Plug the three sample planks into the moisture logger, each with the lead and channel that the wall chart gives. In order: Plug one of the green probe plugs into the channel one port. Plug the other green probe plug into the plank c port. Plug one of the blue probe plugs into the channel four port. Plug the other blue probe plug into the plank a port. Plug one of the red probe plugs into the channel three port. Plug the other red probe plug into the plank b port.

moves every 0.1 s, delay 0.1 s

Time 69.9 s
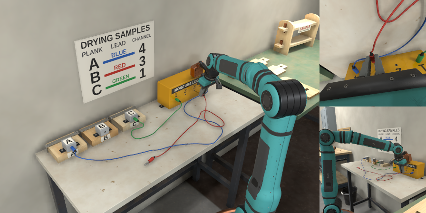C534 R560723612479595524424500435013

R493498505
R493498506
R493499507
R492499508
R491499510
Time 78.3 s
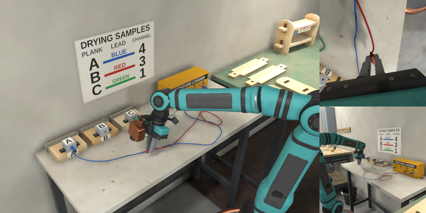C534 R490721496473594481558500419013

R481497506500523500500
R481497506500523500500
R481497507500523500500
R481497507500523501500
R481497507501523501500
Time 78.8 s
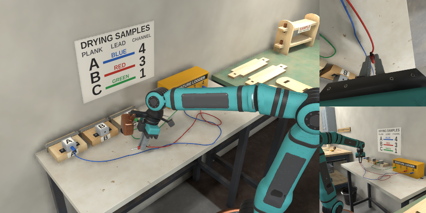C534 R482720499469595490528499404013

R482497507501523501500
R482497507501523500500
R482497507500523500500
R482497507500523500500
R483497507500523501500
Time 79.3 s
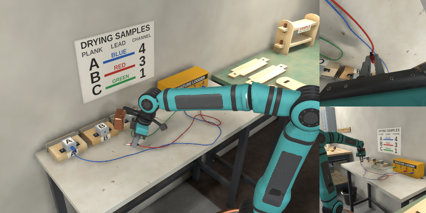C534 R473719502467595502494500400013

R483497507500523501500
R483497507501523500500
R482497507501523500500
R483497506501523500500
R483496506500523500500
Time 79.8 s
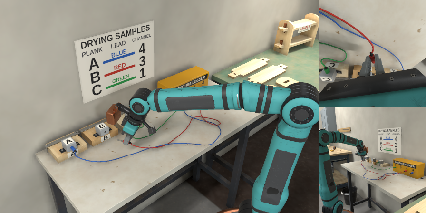C534 R466718506470594513460500408013

R483497507500523500500
R482498509500522500500
R481501511500521500500
R479506518500518500500
R477511523500515500500
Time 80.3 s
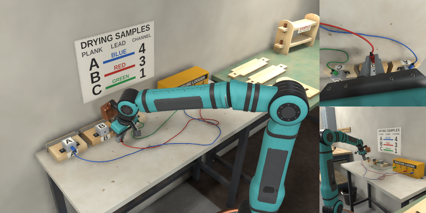C534 R457718509476595522433500426013

R479513524501510500500
R484511519501506501500
R492506511501503501500
hold
hold
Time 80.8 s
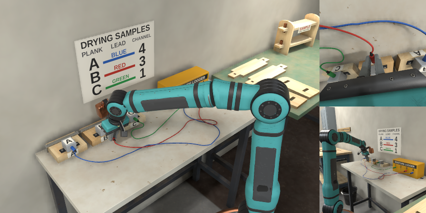C534 R450723518478594525424500435013

hold
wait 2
R499499502
R497499504499500499500
R495499507
R494499507
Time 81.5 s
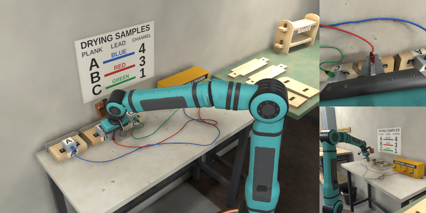C534 R449723519479595524424500435013

R494498508
R494498508
R492498510
R490499512
R489499513
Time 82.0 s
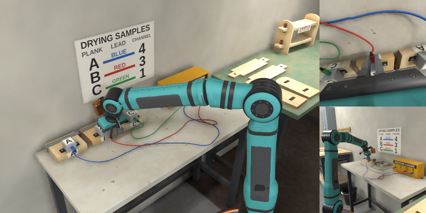C534 R446723523480595524424500435013

R489499513501500501500
R491499511
hold
hold
hold
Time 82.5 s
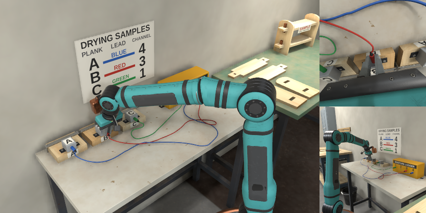C534 R443723526480595524424500435013

R500499501
R501499499
R502499499
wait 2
R502499499500500500518
hold
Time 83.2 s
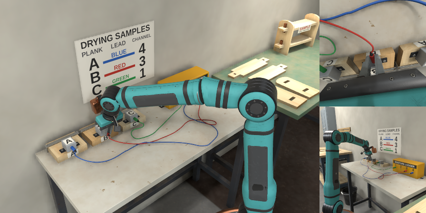C534 R443723526479595525424500435013

hold
R501498500
R501497500
R502492498
R505486495
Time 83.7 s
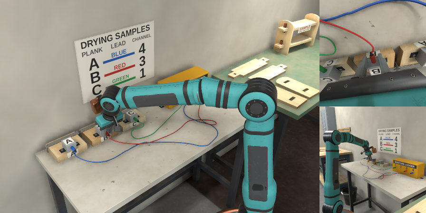C534 R443723525479595525424500435031

R509475491
R513466487
R517459481
R520457476
R521459475
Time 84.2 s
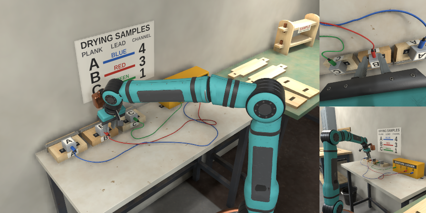C534 R448710519479595525424500435031

R520463477
R517472483
R512480487
R507489493
R504494497
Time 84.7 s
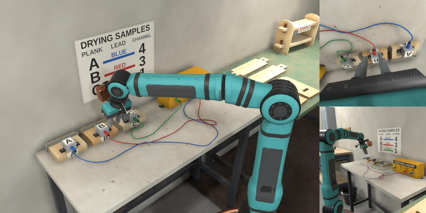C534 R454698512479595525424500435031

hold
hold
hold
hold
hold
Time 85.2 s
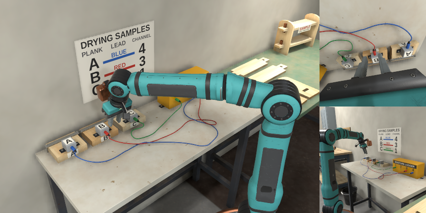C534 R455698512479595525424500435031

hold
hold
hold
hold
hold
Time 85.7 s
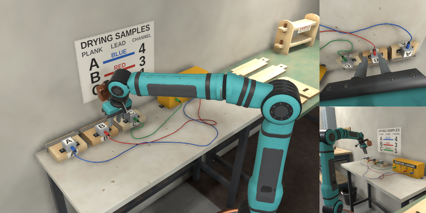C534 R455698512479595525424500435031

done
